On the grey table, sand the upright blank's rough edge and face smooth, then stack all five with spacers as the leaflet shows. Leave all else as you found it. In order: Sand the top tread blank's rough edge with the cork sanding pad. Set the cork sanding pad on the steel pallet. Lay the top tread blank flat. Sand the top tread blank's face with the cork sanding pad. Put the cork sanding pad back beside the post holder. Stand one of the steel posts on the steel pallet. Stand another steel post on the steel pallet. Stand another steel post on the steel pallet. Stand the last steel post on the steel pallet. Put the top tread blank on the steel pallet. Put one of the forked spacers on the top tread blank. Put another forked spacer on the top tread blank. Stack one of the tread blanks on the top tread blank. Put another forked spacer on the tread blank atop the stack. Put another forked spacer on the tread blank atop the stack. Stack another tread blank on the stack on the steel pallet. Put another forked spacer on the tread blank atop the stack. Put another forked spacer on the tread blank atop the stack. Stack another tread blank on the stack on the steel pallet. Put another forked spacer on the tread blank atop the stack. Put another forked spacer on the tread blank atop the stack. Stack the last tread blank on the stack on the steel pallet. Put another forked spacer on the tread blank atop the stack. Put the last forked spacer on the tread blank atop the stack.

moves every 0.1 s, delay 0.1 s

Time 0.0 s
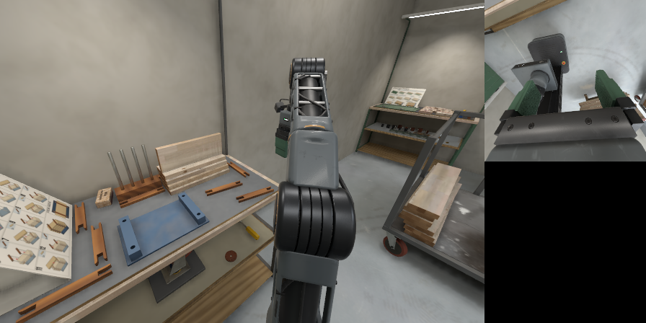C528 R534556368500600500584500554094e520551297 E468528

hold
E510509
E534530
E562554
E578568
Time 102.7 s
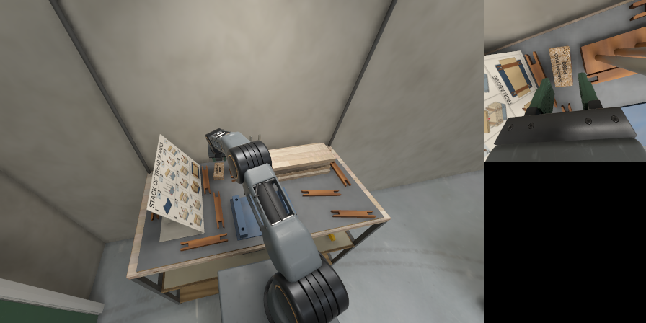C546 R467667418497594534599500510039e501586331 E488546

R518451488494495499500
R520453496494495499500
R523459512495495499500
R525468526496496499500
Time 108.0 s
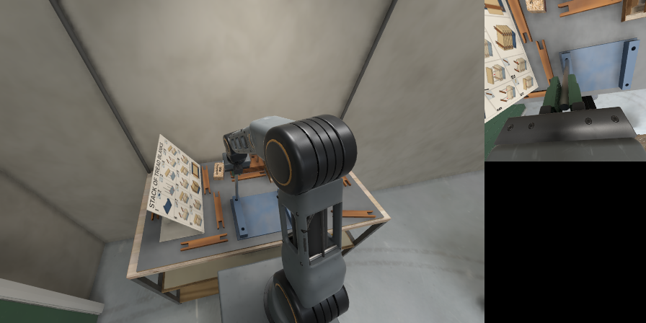C546 R490643371495597522598500521013e519547295 E488546

hold
hold
R500500500
R499502500
R498504500
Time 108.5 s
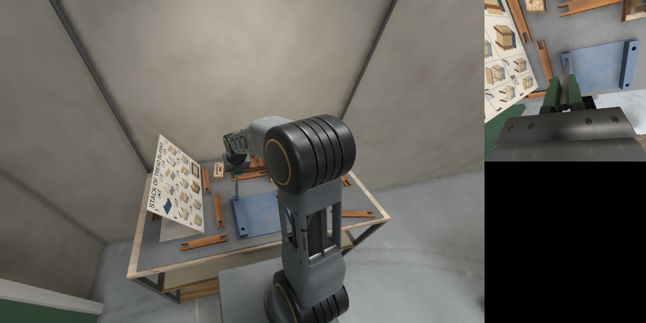C546 R490643371495597522598500521013e519547296 E488546

R499505500
R500506499
R500506499
R500506500
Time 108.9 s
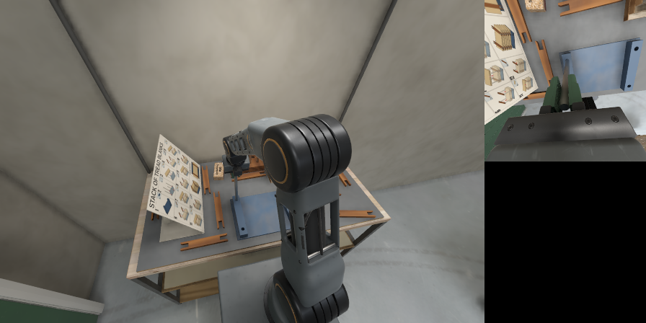C546 R489646371495597522598500521013e518547297 E488546

R500505500
R501505500
R501505499
R500506500
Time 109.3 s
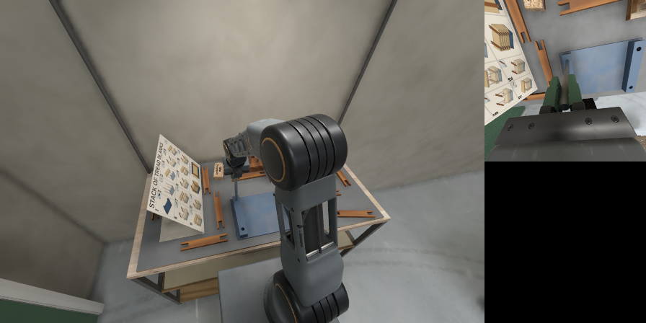C546 R489648371495597522598500521013e518548298 E488546

R500505500
R500505500
R500505500
R501506500
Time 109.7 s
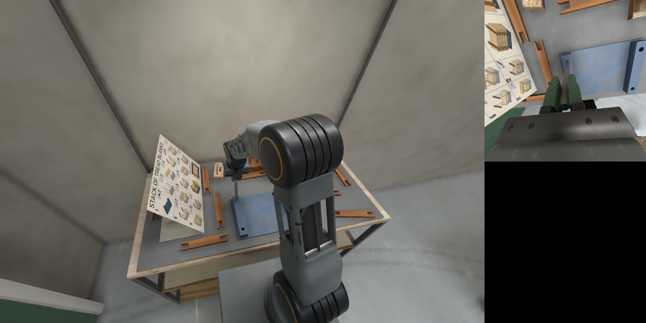C546 R489651371495597522598500521013e517549299 E488546

R500505500
R500505499
R500503499
hold
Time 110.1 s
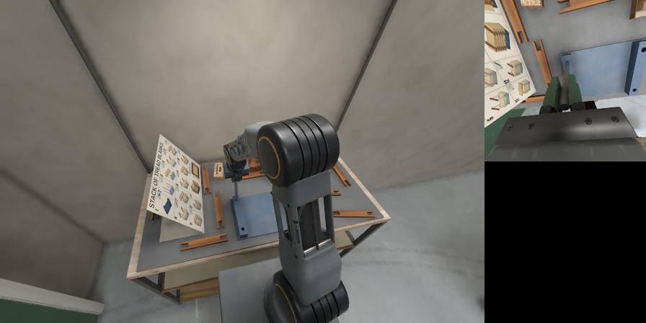C546 R489653371495597522598500521013e516549301 E488546

R501500500
hold
R500500500500500500522
hold
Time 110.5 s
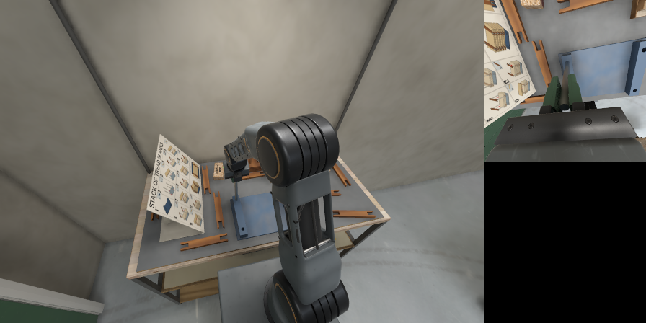C546 R489653371495597522598500521013e516550301 E488546

hold
hold
hold
hold
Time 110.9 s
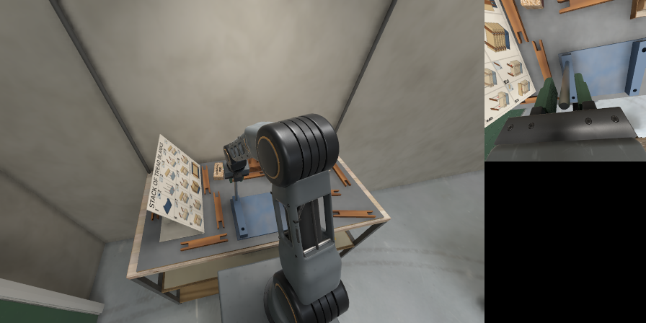C546 R489653371495597522598500521035e516550301 E488546

hold
hold
hold
R501493499
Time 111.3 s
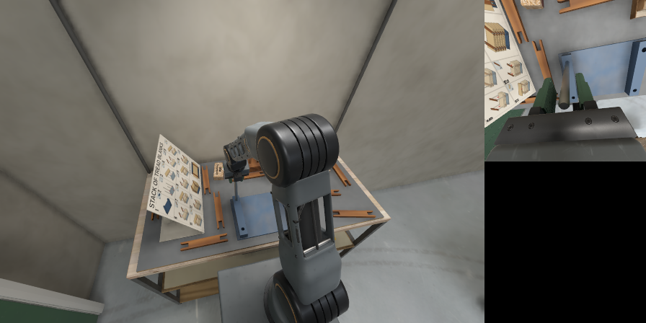C546 R489653371495597522598500521035e516550301 E488546

R501485499
R501474499
R502466502
R507466515
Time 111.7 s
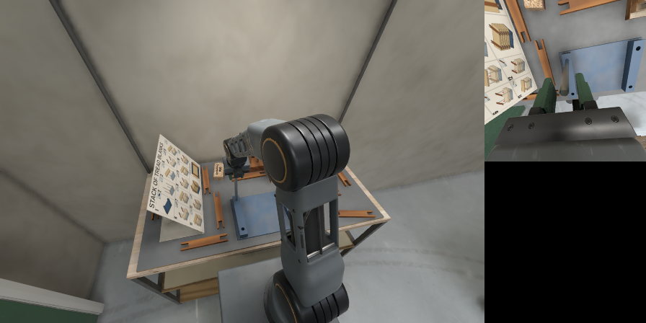C546 R490645370495597523598500521035e518548297 E488546

R513472531
R517481544
R519486551501500500500
R521491553
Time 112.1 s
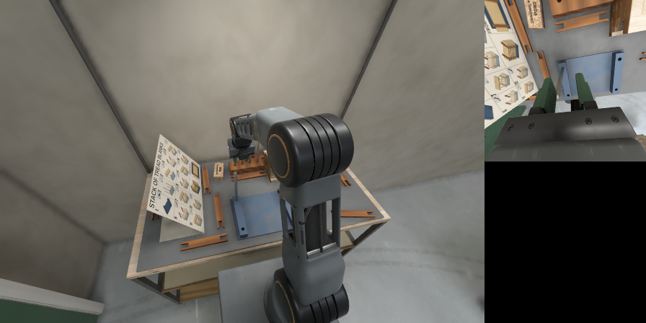C546 R495634384495597522598500521035e520548299 E488546

R522495554502500500500
R524501553
R525505552502500500500
R527507552
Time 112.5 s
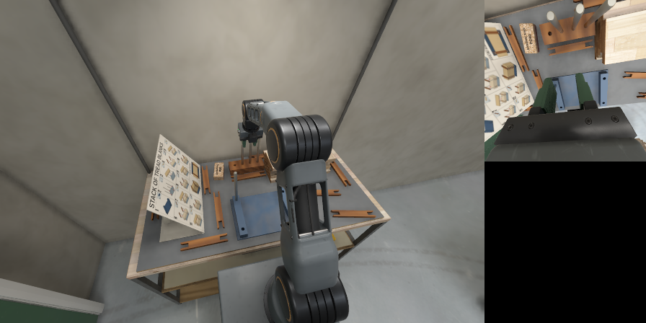C546 R505633407495597524598500521035e522557314 E488546

R528508551502500501500
R526509547
R522510542502500500500
R513513528
